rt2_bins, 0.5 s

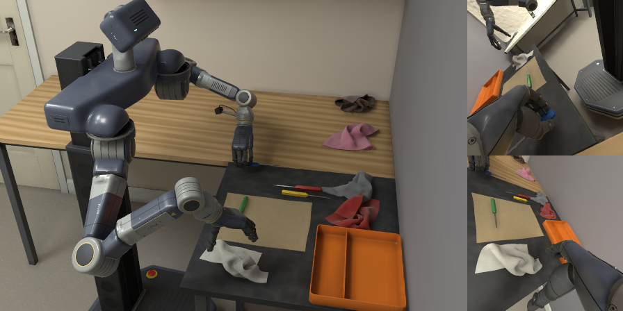R 422 -249 153, 0 0 -100, 71 71 0, 96, tips 15 -12 123, 21 106 124, 4 106 125, -13 107 122, -28 104 102. L 293 288 48, 4 0 -100, -10 100 0, 12, tips 16 -32 124, 21 -60 126, 4 -59 125, -12 -56 122, -28 -56 110. Base. Camera 761 -1295 1129, -25 81 -54, 96 29 -1

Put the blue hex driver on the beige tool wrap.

0 128 128 128 128 128 128 0 128 128 128 128 128 128 128 128 128 128 128 128 128 128 128 139 106 143 128 128 146 255 128 128 128 128 128 128 128 128 128 128 128 128 128 128 128 128 128 128
